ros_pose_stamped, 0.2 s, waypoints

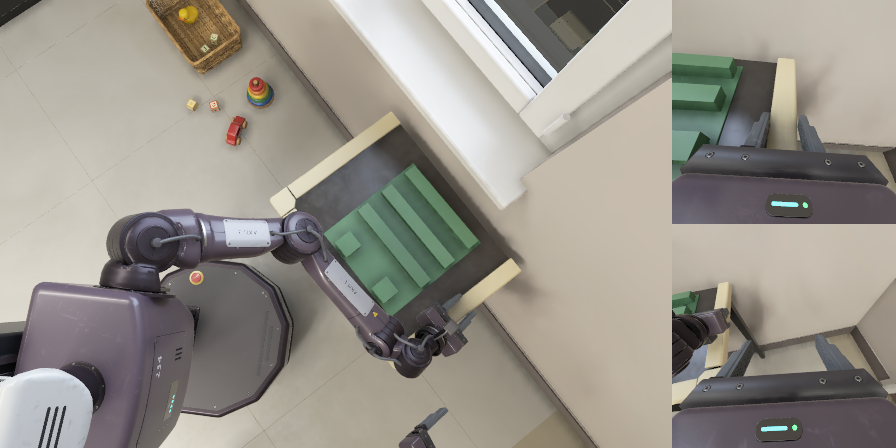R 681 -75 126, 66 47 -58, 58 -81 0, 90. L 706 190 22, 61 58 -54, 69 -72 0, 41. Base. Camera 408 170 1193, -2 15 -99, 99 12 0
right_pose: {position: {x: 0.6806, y: -0.0754, z: 0.1257}, orientation: {x: -0.848, y: -0.272, z: -0.434, w: 0.141}}
right_gripper: {position: 0.0899}
left_pose: {position: {x: 0.7060, y: 0.1901, z: 0.0223}, orientation: {x: -0.815, y: -0.328, z: -0.444, w: 0.177}}
left_gripper: {position: 0.0409}
base: {forward: 0.0000, left: 0.0000, turn_left: 0.000}

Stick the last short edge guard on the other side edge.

right_pose: {position: {x: 0.6803, y: -0.0752, z: 0.1259}, orientation: {x: -0.848, y: -0.272, z: -0.433, w: 0.140}}
left_pose: {position: {x: 0.7048, y: 0.1920, z: 0.0175}, orientation: {x: -0.816, y: -0.325, z: -0.442, w: 0.182}}
left_gripper: {position: 0.0270}
base: {forward: -0.0001, left: 0.0000, turn_left: 0.000}
